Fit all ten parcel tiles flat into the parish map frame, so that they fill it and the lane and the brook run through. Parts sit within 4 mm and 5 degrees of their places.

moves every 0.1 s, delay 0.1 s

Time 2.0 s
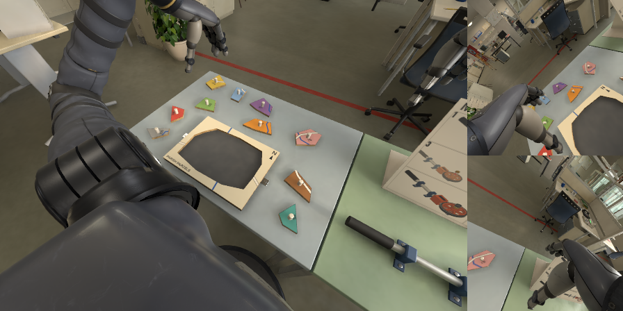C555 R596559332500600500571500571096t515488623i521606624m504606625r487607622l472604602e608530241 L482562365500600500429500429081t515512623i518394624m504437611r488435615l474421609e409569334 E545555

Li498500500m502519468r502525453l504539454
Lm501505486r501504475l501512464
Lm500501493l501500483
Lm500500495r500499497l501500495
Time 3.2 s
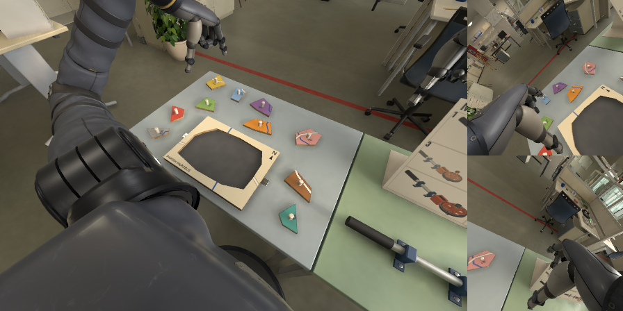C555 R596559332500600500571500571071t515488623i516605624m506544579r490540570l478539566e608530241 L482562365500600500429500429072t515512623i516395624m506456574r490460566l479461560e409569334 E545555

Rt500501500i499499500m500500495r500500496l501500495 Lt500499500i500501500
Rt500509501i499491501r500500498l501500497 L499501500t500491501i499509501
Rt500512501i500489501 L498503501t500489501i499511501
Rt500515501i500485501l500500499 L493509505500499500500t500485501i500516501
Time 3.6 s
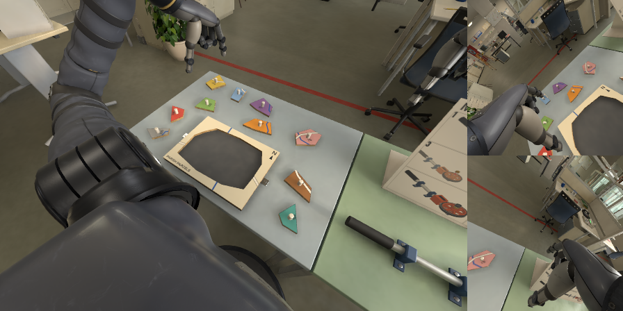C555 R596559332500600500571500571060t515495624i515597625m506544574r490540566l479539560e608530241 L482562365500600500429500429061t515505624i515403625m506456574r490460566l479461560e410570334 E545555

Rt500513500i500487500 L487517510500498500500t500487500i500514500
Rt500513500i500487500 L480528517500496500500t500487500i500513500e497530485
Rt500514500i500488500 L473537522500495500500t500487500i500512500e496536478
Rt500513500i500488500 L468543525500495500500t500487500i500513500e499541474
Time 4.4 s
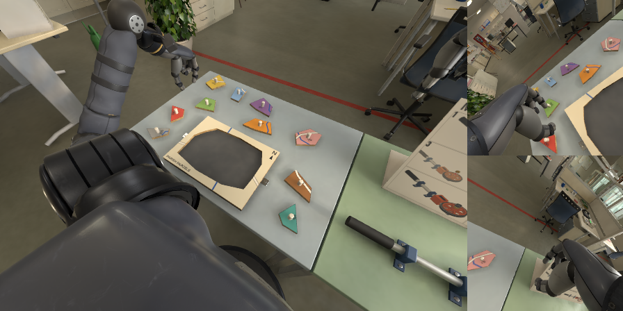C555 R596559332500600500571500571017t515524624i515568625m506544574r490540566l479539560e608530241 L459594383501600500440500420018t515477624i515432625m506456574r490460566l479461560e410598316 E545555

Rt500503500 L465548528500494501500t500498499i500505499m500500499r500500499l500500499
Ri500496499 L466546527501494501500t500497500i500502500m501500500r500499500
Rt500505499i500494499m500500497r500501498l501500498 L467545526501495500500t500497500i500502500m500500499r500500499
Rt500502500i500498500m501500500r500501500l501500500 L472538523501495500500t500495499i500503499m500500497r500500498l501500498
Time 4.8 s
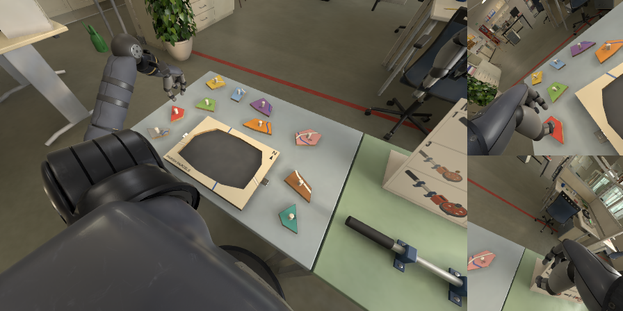C555 R596559332500600500571500571012t515527624i515565625m506544574r490540566l479539559e608530241 L444614394500600499446499416014t515474624i515434625m507457574r490460566l478461559e411604310 E545555

Rt500505499i500496499m500500498r500500498l500500498 L478530518501496500500t500499500i500501500m499500501r500500501l501500500
Rt500499501i500502501m500500502r500500501l500500501 L486521513t500496499i500505499m500500499r500500499l500500499
Rt500499500 L493516507501499501500t500503501i500497501m500500502r500500501l500500501
L498511502t500497500i500502500m500499500r500500499
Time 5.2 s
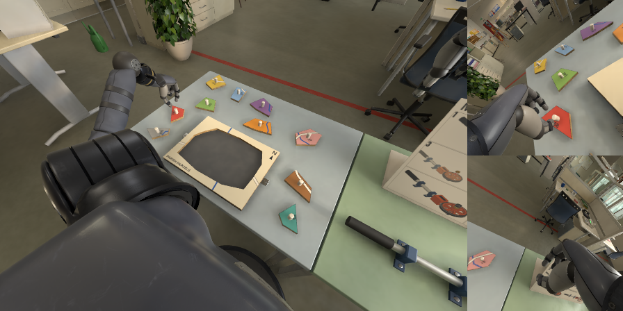C555 R596559332500600500571500571011t515528624i516565625m506543574r490540565l479539559e608530241 L437624400500600500450500414009t515471624i515437625m506457573r490460565l479461559e412606309 E545555

L499506500t500501501i500497501m500500502r500500501
L500503500m500500501
hold
L500501500
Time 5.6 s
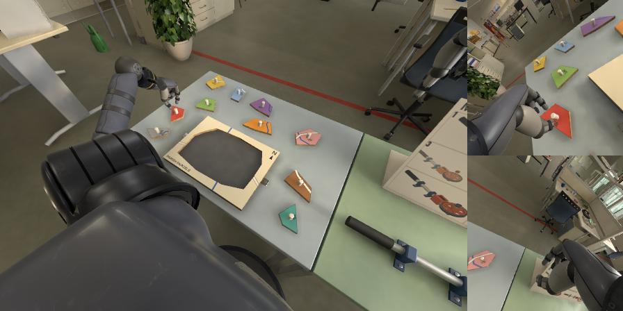C555 R596559332500600500571500571012t515528624i516566626m506543574r490540566l479539560e608530241 L437626400500600500450500414012t515472625i516434626m506457574r490460566l479461559e412606308 E545555

hold
L500500500
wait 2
L500503501
L500510501t500498500i500501500
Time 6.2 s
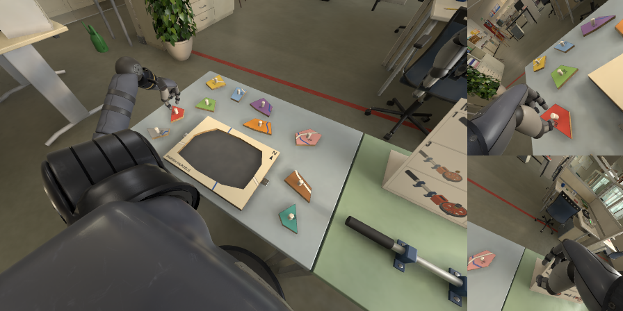C555 R596559332500600500571500571012t515528624i516566626m506543574r490540566l479539560e608530241 L437627401500600500450500414012t515472625i516434626m506457574r490460566l479461559e412606308 E545555

L500515501t500494500i500506500
L500516500
L500513500t500495500i500506500
L500507500t500495500i501506500
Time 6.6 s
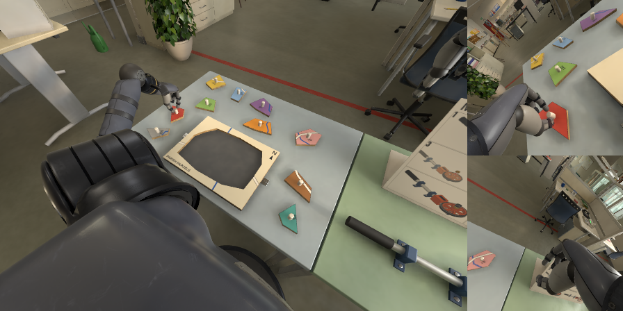C555 R596559332500600500571500571012t515528624i516566626m506543574r490540566l479539560e608530241 L436633401500600500450500414004t515467625i516439626m506457574r490460566l479461559e413608306 E545555

L501502500t500495500i500503500
Lt500496498i501505498m500500499
Lt501494497i501506497m500500497r500500497l500500498
Ll501500497
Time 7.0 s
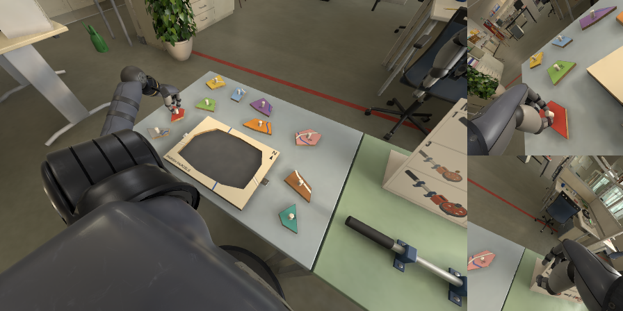C555 R596559332500600500571500571012t515528624i516566626m506543574r490540566l479539560e608530241 L437634401500600500450500414002t515466624i516441626m506456573r490460565l479461559e413609306 E545555

Lt501492498i501508498m500500497r500500497
L500496500m500500497r500500497l501499497
L500492500
L501485499500499500500m500500497r500499498
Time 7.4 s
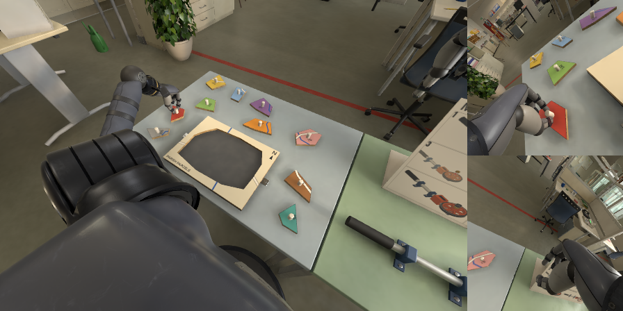C555 R596559332500600500571500571012t515528624i516566626m506543574r490540566l479539560e608530241 L437633401500600500450500414002t515466624i516442626m506456569r490460561l479460555e413608307 E545555

L503479497m500500497r500499498l500499498
L510477492500497500500
L519478486500494500500
L530484479500490500500
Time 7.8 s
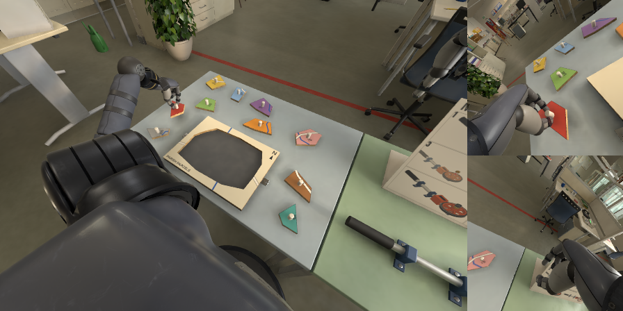C555 R596559332500600500571500571012t515528624i516566626m506543574r490540566l479539560e608530241 L441623398500600500454500411002t515466624i516442626m507456567r490459560l479459553e412607307 E545555

L540490471500487500500
L547495466499484500500
L550498464499483499500
L552499464500483499500
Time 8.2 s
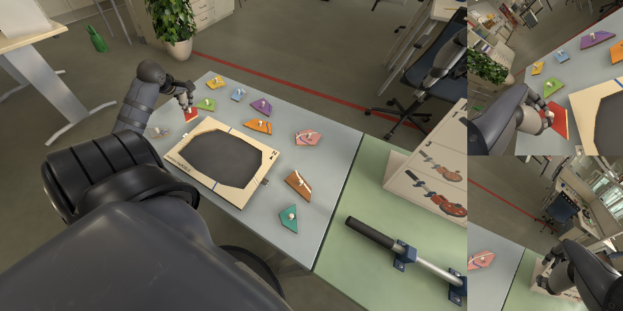C555 R596559332500600500571500571012t515528624i516566626m506543574r490540566l479539560e607530241 L460621384500600500475500403002t515466624i516442626m507456567r490459559l479459553e417613303 E545555

L552500463500483500500
L552500463500483500500
L552500463499483500500
L542499471499486500500
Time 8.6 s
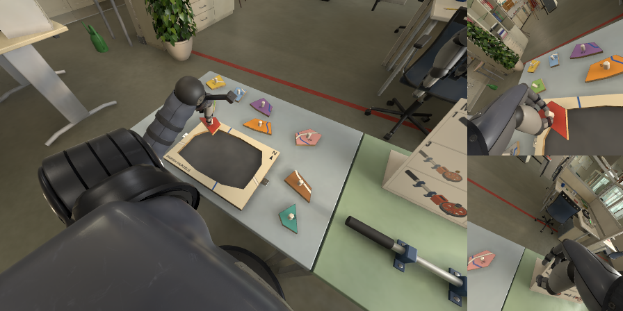C555 R596559332500600500571500571012t515528624i516566626m506543574r490540566l479539560e608530241 L483621368500600501500501400002t515466624i516442626m507456567r490459559l479459553e429619306 E545555

L527499482500492500500
L516500488499495499500
L513500490499496499500e505497510
L515499491500497500500e489481525
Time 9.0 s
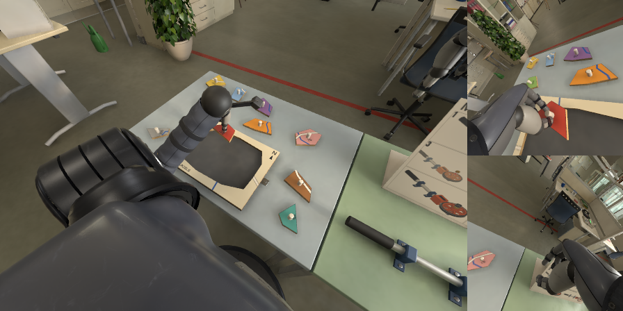C555 R596559332500600500571500571012t515528624i516566626m506543574r490540566l479539560e608530241 L492621362500600500511500401002t515466624i516442626m507456567r490459559l479459553e436621309 E545555

L517499492500497500500e471455547
L514500490499496500500e471442554
L511501490499495500500e484447546
L514501489499495499500e499452540
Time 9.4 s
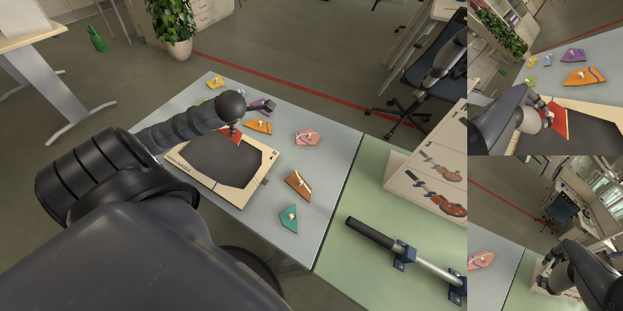C555 R596559332500600500571500571012t515528624i516566626m506543574r490540566l479539560e608530241 L498621358500600501516501401002t515466624i516442626m507456567r490459559l479459553e427601329 E545555

L517500488499495499500e509452539
L516500488498494500500e516454536
L515500488498494500500e521458531
L516499488499494499500e525463526
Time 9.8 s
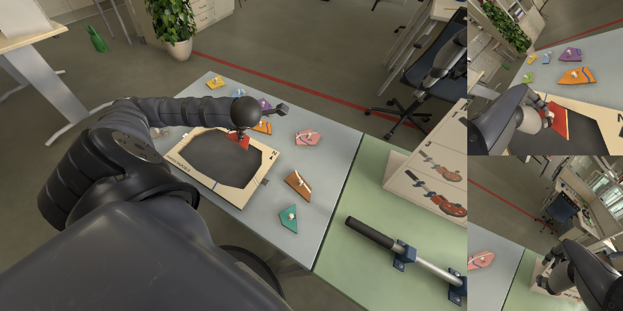C555 R596559332500600500571500571012t515528624i516566626m506543574r490540566l479539560e607530241 L505621352500600500525500403002t515466624i516442626m507456567r490459559l479459553e433582344 E545555

L518501487499494499500e531467522
L522505484499493500500e540471520
L521509485500493500500e539479515
L513511491500495500500e527487508
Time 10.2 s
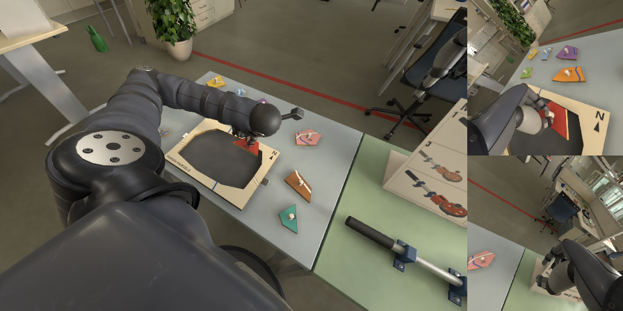C555 R596559332500600500571500571012t515528624i516566626m506543574r490540566l479539560e607530241 L513623346500600501534500406002t515466624i516442626m507456567r490459559l479459553e448570352 E545555

L505512496e512494503
L501510498e506497501
L500508499e504498500
L500505500
